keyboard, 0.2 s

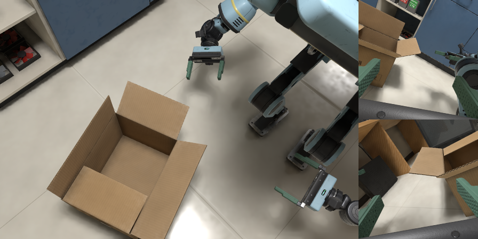R 121 982 650, -19 7 -98, -93 31 20, 110. L 361 916 260, -81 7 58, 55 -25 80, 110. Camera 1332, 3 90 43, 100 -3 0

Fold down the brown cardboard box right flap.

R> a7 f2 s2 i1 x40
